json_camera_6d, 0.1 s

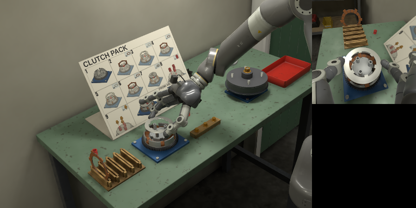R 15 62 1375, -68 73 7, -43 -47 77, 91, tips 0 -61 176, 30 113 166, 0 53 178, -30 113 165. Base. Camera 897, -7 -83 -55
{"arm": {"position": [0.015, 0.062, 1.375], "rotation": [-0.591, -0.498, -0.634, -0.427, -0.474, 0.770], "gripper": 0.091, "thumb": [0.000, -0.061, 0.176], "index": [0.030, 0.113, 0.166], "middle": [0.000, 0.053, 0.178], "ring": [-0.030, 0.113, 0.165]}, "base": [0.000, 0.000, 0.000]}

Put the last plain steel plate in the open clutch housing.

{"arm": {"position": [0.015, 0.066, 1.378], "rotation": [-0.601, -0.482, -0.638, -0.428, -0.480, 0.766], "gripper": 0.076, "thumb": [0.000, -0.058, 0.176], "index": [0.030, 0.113, 0.166], "middle": [0.000, 0.049, 0.178], "ring": [-0.030, 0.113, 0.165]}, "base": [0.000, 0.000, 0.000]}
